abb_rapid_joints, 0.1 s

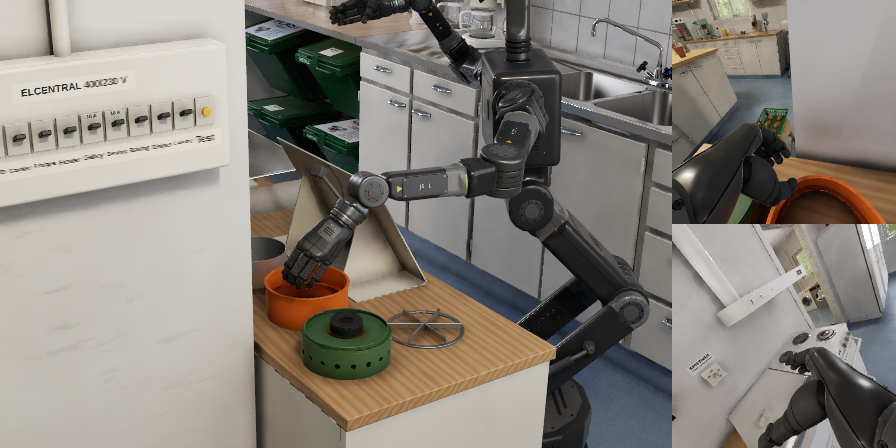R joints 32 76 19 121 -103 65 -84, 450 -346 1263, 60 73 -33, 78 -62 5, 96, tips 15 -12 123, 21 106 124, 4 106 125, -13 107 122, -28 104 102. L joints 65 76 -58 58 71 -45 59, 540 702 937, 44 -22 -87, -44 -90 1, 29, tips 15 -25 125, 21 -70 126, 4 -69 125, -12 -71 122, -28 -71 109. Torso joints 263. Base. Camera 416 2568 1782, 2 -93 -37, -100 -3 1
T_ROB_R: MoveAbsJ [31.8,75.8,19.0,121.3,-103.1,65.2,-84.2], vmax, fine, tool0;
T_ROB_R: g_MoveTo 96.0;
T_ROB_R: Set_thumb [14.9,-12.0,123.1];
T_ROB_R: Set_index [21.1,105.6,124.2];
T_ROB_R: Set_middle [3.9,106.3,125.3];
T_ROB_R: Set_ring [-12.5,106.7,121.6];
T_ROB_R: Set_little [-28.1,104.4,102.2];
T_ROB_L: MoveAbsJ [64.7,76.1,-57.8,58.4,71.4,-45.1,58.7], vmax, fine, tool0;
T_ROB_L: g_MoveTo 29.2;
T_ROB_L: Set_thumb [14.7,-25.2,124.5];
T_ROB_L: Set_index [21.3,-70.2,125.6];
T_ROB_L: Set_middle [4.2,-68.6,125.4];
T_ROB_L: Set_ring [-12.0,-70.9,122.0];
T_ROB_L: Set_little [-27.8,-70.9,109.1];
Set_torso [262.9];
Set_base [0.0,0.0,0.0];

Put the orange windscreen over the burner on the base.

T_ROB_L: MoveAbsJ [64.1,73.9,-57.1,56.4,74.6,-43.3,52.9], vmax, fine, tool0;
T_ROB_L: g_MoveTo 22.0;
T_ROB_L: Set_thumb [15.7,-33.2,122.5];
T_ROB_L: Set_index [21.3,-66.2,124.6];
T_ROB_L: Set_middle [4.3,-66.6,124.4];
T_ROB_L: Set_ring [-12.1,-65.9,122.0];
T_ROB_L: Set_little [-27.8,-67.9,109.1];
Set_base [0.1,-0.1,0.0];
